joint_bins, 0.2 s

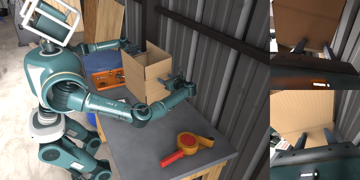R joints 70 30 -62 53 143 -79 89, 585 -96 1019, -9 98 -20, 99 12 10, 60. L joints 54 51 -46 77 139 -69 98, 548 196 1026, 14 -97 -21, 99 12 12, 60. Torso joints 366. Base. Camera 56 -945 1609, 31 77 -56, 92 -38 -1

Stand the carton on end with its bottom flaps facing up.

128 123 126 117 129 121 136 138 126 127 126 125 131 126 136 139 128 128 128 128
